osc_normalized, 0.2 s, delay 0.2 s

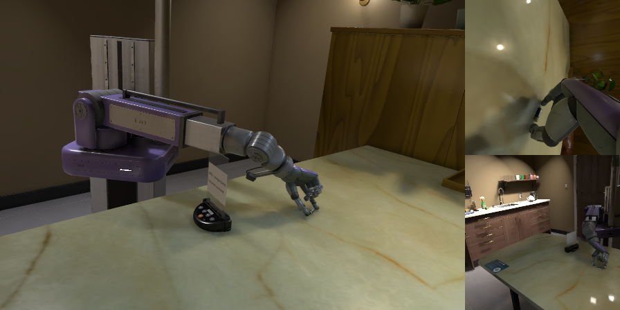R 264 686 13, 40 50 -77, -82 57 -5, 22, tips 15 19 122, 15 76 123, 6 36 86, -8 31 78, -18 32 70. Camera 1174 510 443, -95 -6 -31, -8 99 7

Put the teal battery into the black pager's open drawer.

[0.001, 0.000, -0.002, 0.000, 0.000, 0.000, 0.82, -0.003, 0.044, 0.000, -0.002, -0.043, 0.000, 0.000, 0.000, 0.000, 0.000, 0.000, 0.000, 0.000, 0.000, 0.000]
